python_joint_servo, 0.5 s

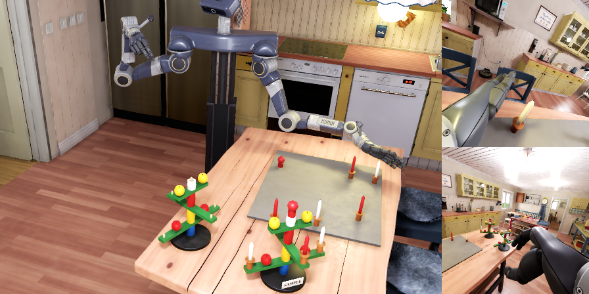R joints 89 76 -19 111 112 -91 33, 339 -301 473, 35 58 -74, 91 0 42, 46, tips 15 16 125, 23 77 126, 6 78 126, -10 40 66, -21 39 59. L joints 57 39 13 52 46 -36 8, 495 733 85, 88 -4 -48, -9 -99 -9, 29, tips 56 -104 74, 27 -143 97, 4 -153 102, -18 -145 98, -40 -122 86. Torso joints 692. Base. Camera 2279 104 1063, -89 -4 -46, -6 100 4
right.servo_j([1.546, 1.321, -0.326, 1.946, 1.952, -1.581, 0.569])
right.gripper.move(0.046)
right.move_thumb(0.015, 0.016, 0.125)
right.move_index(0.023, 0.077, 0.126)
right.move_middle(0.006, 0.078, 0.126)
right.move_ring(-0.010, 0.040, 0.066)
right.move_little(-0.021, 0.039, 0.059)
left.servo_j([0.986, 0.685, 0.233, 0.913, 0.805, -0.625, 0.139])
left.gripper.move(0.029)
left.move_thumb(0.056, -0.104, 0.074)
left.move_index(0.027, -0.143, 0.097)
left.move_middle(0.004, -0.153, 0.102)
left.move_ring(-0.018, -0.145, 0.098)
left.move_little(-0.040, -0.122, 0.086)
torso.move(0.692)
base.move(0.000, 0.000, 0.000)

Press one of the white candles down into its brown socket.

right.move_middle(0.006, 0.077, 0.126)
right.move_ring(-0.010, 0.041, 0.065)
right.move_little(-0.021, 0.040, 0.059)
left.servo_j([1.037, 0.829, 0.124, 0.785, 0.684, -0.722, -0.032])
